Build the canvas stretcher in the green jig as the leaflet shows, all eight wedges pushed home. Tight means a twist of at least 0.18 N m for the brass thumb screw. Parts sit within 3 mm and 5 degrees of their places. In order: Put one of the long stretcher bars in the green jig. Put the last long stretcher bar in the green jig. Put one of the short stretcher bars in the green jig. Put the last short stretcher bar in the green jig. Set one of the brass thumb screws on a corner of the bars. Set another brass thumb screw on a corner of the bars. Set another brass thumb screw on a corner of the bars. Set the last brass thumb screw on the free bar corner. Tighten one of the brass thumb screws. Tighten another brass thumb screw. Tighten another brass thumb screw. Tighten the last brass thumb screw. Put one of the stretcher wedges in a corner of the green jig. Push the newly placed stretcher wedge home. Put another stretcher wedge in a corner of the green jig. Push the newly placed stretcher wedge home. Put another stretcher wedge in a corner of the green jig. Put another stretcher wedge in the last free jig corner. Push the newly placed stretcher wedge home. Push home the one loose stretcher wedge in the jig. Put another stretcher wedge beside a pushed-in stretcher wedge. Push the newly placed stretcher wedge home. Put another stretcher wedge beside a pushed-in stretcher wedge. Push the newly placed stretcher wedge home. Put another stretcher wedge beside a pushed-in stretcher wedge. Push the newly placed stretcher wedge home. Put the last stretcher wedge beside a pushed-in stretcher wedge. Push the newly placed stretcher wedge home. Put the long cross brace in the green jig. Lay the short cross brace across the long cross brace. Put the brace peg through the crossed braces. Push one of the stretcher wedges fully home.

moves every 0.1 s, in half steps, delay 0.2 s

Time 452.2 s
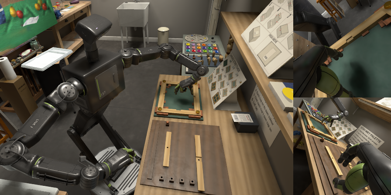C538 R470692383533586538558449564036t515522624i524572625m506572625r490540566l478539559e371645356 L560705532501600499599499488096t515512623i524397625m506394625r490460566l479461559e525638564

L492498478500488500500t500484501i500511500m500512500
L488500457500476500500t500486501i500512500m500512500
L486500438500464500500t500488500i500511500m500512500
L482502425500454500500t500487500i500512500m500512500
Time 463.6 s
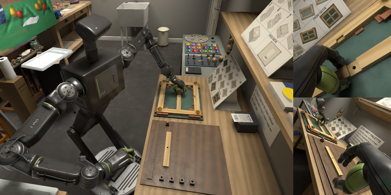C538 R470692383533586538558449564036t515522624i524572625m506572625r490540566l478539559e371645356 L555720551504600499401504515024t515472624i523433625m506433625r490457556l478458551e489621594

L500496500t500503500i500497500m500497500
L498492500t500504500i500495500m500495500
L498488500t500503500
L500478500t500504500i500499500m500498500r500501501l500501501
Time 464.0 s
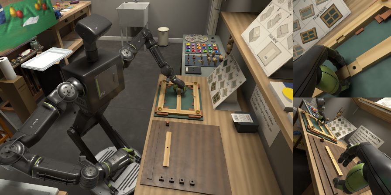C538 R470692383533586538558449564036t515522624i524572625m506572625r490540566l478539559e371645356 L555720551504600499401504515030t515475624i523430625m506430625r490457556l478458551e489621594

L500470500r500501502
L499462496i500500501r500501505l500501504
L498458487i500499500r500501504l501503505
L499460463r500501507l501502506
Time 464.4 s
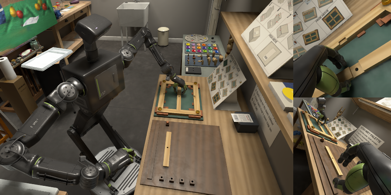C538 R470692383533586538558449564036t515522624i524572625m506572625r490540566l478539559e371645356 L555715551504600499401504515036t515479624i523428625m506427625r490458557l478459551e486618594

L498466438l500500503
L499480412r500501504l500499503
L499494392500500502500r500500502l501500502
L499498380l501500501
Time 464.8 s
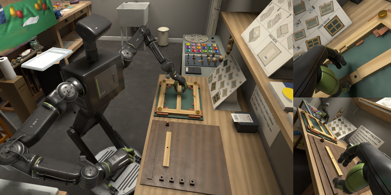C538 R470692383533586538558449564036t515522624i524572625m506572625r490540566l478539559e371645356 L554707541504600500401504515037t514479624i523427625m506427625r490459564l478461557e489619593

L498498375502500500500l500500501
L494498375
L488498373
L482498374500500500500
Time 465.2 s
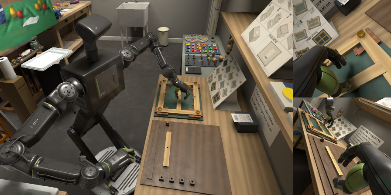C538 R470692383533586538558449564036t515522624i524572625m506572625r490540566l478539559e371645356 L554707515503600500401503515037t514479624i523427625m506427625r490460566l479461559e507632584

L473498377e577558405
L466498379502500502500
L462498383
L453498385
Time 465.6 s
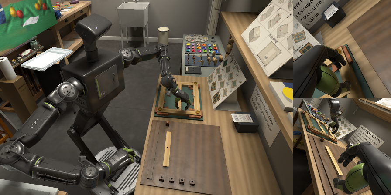C538 R470692383533586538558449564036t515522624i524572625m506572625r490540566l478539559e371645356 L550707488502600500401502515037t514479624i523427625m506427625r490460566l478461560e523646564

L447498386
L440498387e527538369
L440500391502500500500e516532367
L441500397e502528372
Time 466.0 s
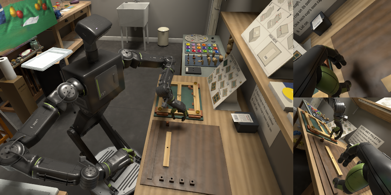C538 R470692382533586538558449564036t515522624i524572625m506572625r490540566l478539559e371645356 L540707462501600500401501514037t515479624i523427625m506427625r490460566l478461560e531656537

L445502406e492524384
L456516424e487522412
L468532447
L483538472
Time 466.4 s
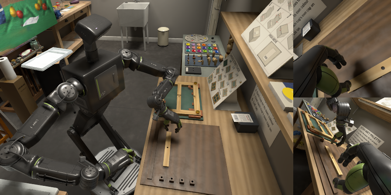C538 R470692382533586538558449564036t515522624i524572625m506572625r490540566l478539559e371645356 L528708440501600501401501514037t515479624i523427625m506427625r490460566l478461560e530661512

L494536491
L498522500
hold
hold
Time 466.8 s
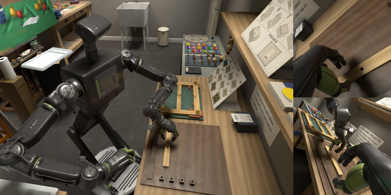C538 R470692382533586538558449564036t515522624i524572625m506572625r490540566l478539559e371645356 L524716434501600502401500514037t515479624i523427625m506427625r490460566l478461560e528666508

hold
hold
L499498504
L499496506
hold
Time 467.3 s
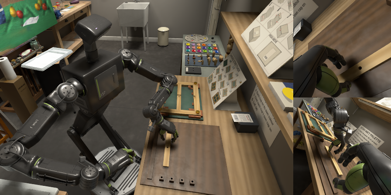C538 R470692382533586538558449564036t515522624i524572625m506572625r490540566l478539559e371645356 L524717434501600501401501514037t515479624i523427625m506427625r490460566l478461560e528666508

hold
hold
L502514502
L502528502500500502500
L502532502
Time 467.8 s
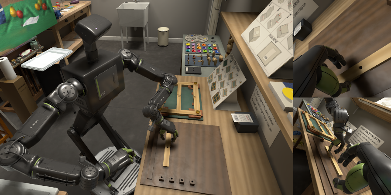C538 R470692382533586538558449564036t515522624i524572625m506572625r490540566l478539559e371645356 L524716434501600501401501514037t515479624i523427625m506427625r490460566l478461560e528666508

L502528502
L500516502
hold
hold
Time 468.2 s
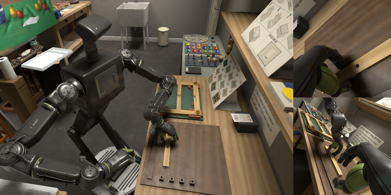C538 R470692382533586538558449564036t515522624i524572625m506572625r490540566l478539559e371645356 L525723434500600501401500514037t515479624i523427625m506427625r490460566l478461560e526669509

Lt500496500i500505500m500506500
L500498502t500490500i500511500m500511500
Li500511500
Lt501495500i500501500m500502499l501500499
Lt502484495i499503498m500505496r500500497l501500498
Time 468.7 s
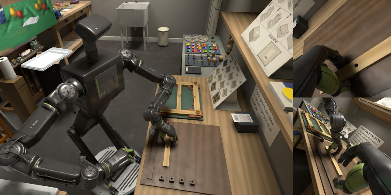C538 R470692382533586538558449564036t515522624i524572625m506572625r490540566l478539559e371645356 L525723434500600501401500514027t514475624i524433625m506433626r490460566l478461560e526669509

Lt503474491i498508497m500510495l501500497
Lt503475491i499511497m500512495r500500497
Lt502475491i499514496m499515494r500500497l500500498
L500496502m499515495r500500497l500500498
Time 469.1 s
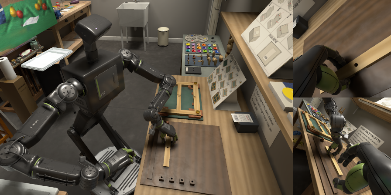C538 R470692382533586538558449564036t515522624i524572625m506572625r490540566l478539559e371645356 L525723434500600501401500514025t515472623i523432625m506432625r490460563l479461557e526669509

L500480502i498514496r500500497l500500498
L500460502r500500497l501499498e511480496
L501440506e517470497
L506428513r500499497l500499498e517468505
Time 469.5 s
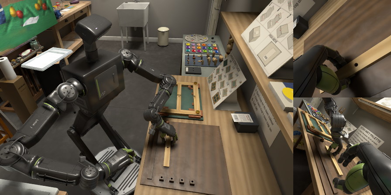C538 R470692382533586538558449564036t515522624i524572625m506572625r490540566l478539559e371645356 L525721434500600501401500514024t515472624i524433625m506433625r490460560l479460555e527667509

L520438543e520470543
L536458578e521470581
L547478603r499499499l500499499e514472609
L550492611500502500500e504470627
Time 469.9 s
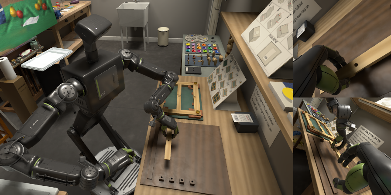C538 R470692382533586539558449564036t515522624i524572625m506572625r490540566l478539559e371645356 L528708440500600501401500514024t515472624i523433625m506433625r491459557l479459552e532660518

L549498615500512500500e490462637
L547500615502518498500r500498499l500500499
L541498616503506496500
L534498617503486496500
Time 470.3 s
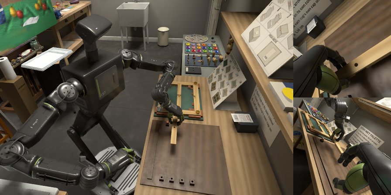C538 R470692383533586538558449564036t515522624i524572625m506572625r490540566l478539559e371645356 L538706464501600501402500520024t515472624i523433625m506433625r490458556l478458552e530652547

L527498611503466496500
L521498604503452494500
L513498592503446494500
L509498581501446496500e487482524
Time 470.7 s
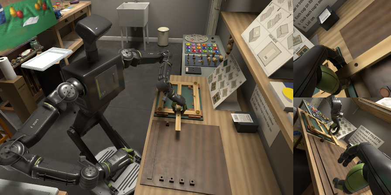C538 R470692383533586538558449564036t515522624i524572625m506572625r490540566l478539559e371645356 L546706489503600504400503506024t515472624i523433625m506433625r490457556l478458551e522646565

L504498574501446496500e490486518
L501498569501446494500
L497500567501446494500
L495498566499448496500
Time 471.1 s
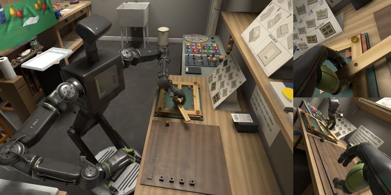C538 R470692382533586538558449564036t515522624i524572625m506572625r490540566l478539559e371645356 L547706506505600506406506466024t515472624i523433625m506433625r490457556l478458551e519644570

L493498566499448496500
L494498564501446494500
L494498564499446494500
L493498566499448494500
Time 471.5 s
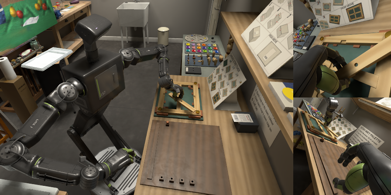C538 R470692383533586538558449564036t515522624i524572625m506572625r490540566l478539559e371645356 L546706521506600507427509432024t515472624i523433625m506433625r490457556l478458551e517643573

L494498572499448494500
L492502572499448496500
L493514566497450495500
L495528556497456493500
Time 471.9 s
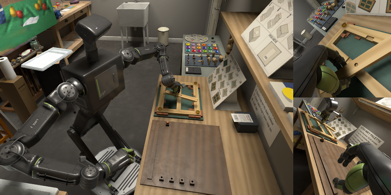C538 R470692383533586538558449564036t515522624i524572625m506572625r490540566l478539559e371645356 L545706535508599509460511409024t515472624i523433625m506433625r490457556l478458551e513639578

L495534536499472496500
L497534516500488500500
L499520504
L498506500
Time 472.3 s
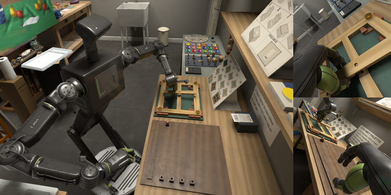C538 R470692383533586538558449564036t515522624i524572625m506572625r490540566l478539559e371645356 L544713545509599509486510401024t515472624i523433625m506433625r490457556l478458551e511639579

hold
hold
hold
hold
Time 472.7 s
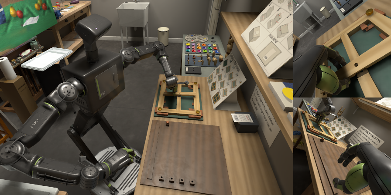C538 R470692383533586538558449564036t515522624i524572625m506572625r490540566l478539559e371645356 L544715545508599509486510401024t515472624i523433625m506433625r490457556l478458551e512640579

hold
L498498498500500498500
hold
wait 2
L498508502500502500500
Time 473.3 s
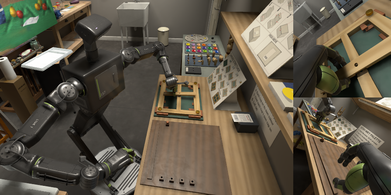C538 R470692383533586538558449564036t515522624i524572625m506572625r490540566l478539559e371645356 L544715545509599509486511401024t515472624i523433625m506433625r490457556l478458551e512640579

L496516501500502498500
L494512501500502498500
hold
L498500502502500502500
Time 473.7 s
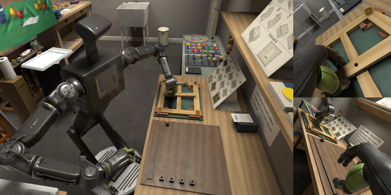C538 R470692383533586538558449564036t515522624i524572625m506572625r490540566l478539559e371645356 L544717545510599510485511402024t515472624i523433625m506433625r490457556l478458551e512641578

L500500502501500506500
L502500500
L502500500
L500500500500500502500
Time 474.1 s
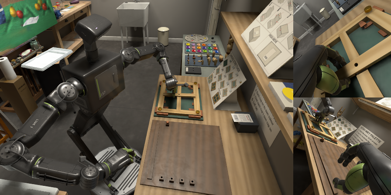C538 R470692383533586538558449564036t515522624i524572625m506572625r490540566l478539559e371645356 L544718545507599510485511402024t515472624i523433625m506433625r490457556l478458551e512641578

L500500500
hold
Lt501475491i499512497
hold
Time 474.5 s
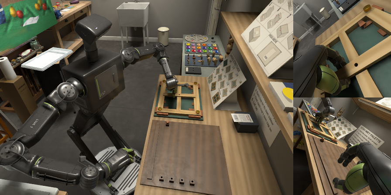C538 R470692383533586538558449564036t515522624i524572625m506572625r490540566l478539559e371645356 L544718545506599510485511402024t515472624i523433625m506433625r490457556l478458551e512642578

hold
L498500500
L496500501500500502500
L496502501501500504500
L498504500501500506500
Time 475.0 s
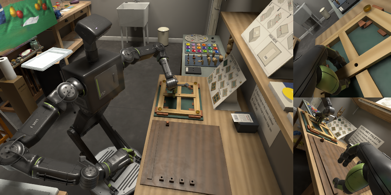C538 R470692383533586538558449564036t515522624i524572625m506572625r490540566l478539559e371645356 L544718545505599510485511402024t515472624i524433625m506433625r490457556l478458551e512642578

L499502496
L499502494
L499502496489502502500
L500504500481502502500
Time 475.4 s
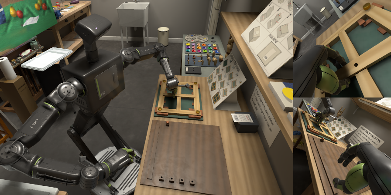C538 R470692383533586538558449564036t515522624i524572625m506572625r490540566l478539559e371645356 L544718545503599510485511402024t514472624i524433625m506433625r490457556l478458551e513642577

L499506504485500501500
L499506504492500500500
L500504502
hold
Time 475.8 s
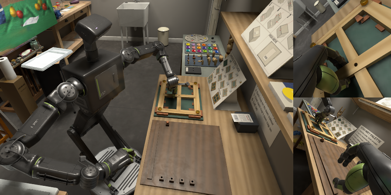C538 R470692383533586538558449564036t515522624i524572625m506572625r490540566l478539559e371645356 L544719545501600501484501401024t514472624i524433625m506433625r490457556l478458551e511639580

hold
L500496500
L500488500
L500480500
L498476500502500498500
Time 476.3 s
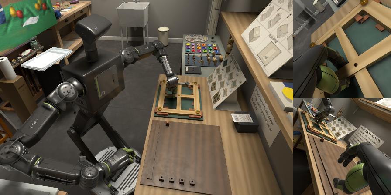C538 R470692383533586538558449564036t515522624i524572625m506572625r490540566l478539559e371645356 L544719545501600500484500401024t515472624i524433625m506433625r490457556l478458551e510639580

L498482500510498492500
L500488502519496487500
L500494500514498491500
L500496500
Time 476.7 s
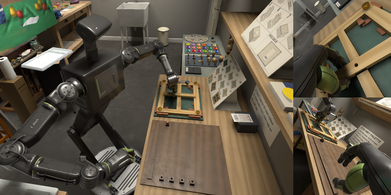C538 R470692383533586538558449564036t515522624i524572625m506572625r490540566l478539559e371645356 L544715545505600505485506401024t514472624i524433625m506433625r490457556l478458551e511640579

hold
L498498502
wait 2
L496508501503498496500
L494514501503496494500
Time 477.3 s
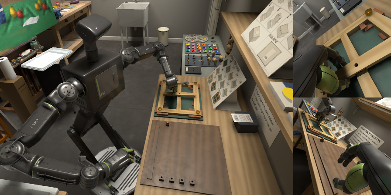C538 R470692383533586538558449564036t515522624i524572625m506572625r490540566l478539559e371645356 L545715545508599509486510402024t514472624i524433625m506433625r490457556l478458551e512640579

L494510501
L496502501
L496500501502500502500
L498502500501500504500
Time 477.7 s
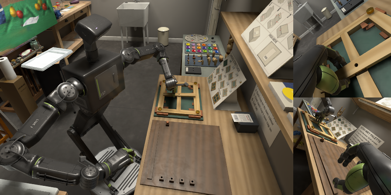C538 R470692383533586538558449564036t515522624i524572625m506572625r490540566l478539559e371645356 L544717545510599511488512401024t514472624i524433625m506433625r490457556l478458551e512642578

L500502500
L502500500500500502500t503475491i498513496e505496497
L502500500500500502500e505498495
L500500500500500502500e502498498
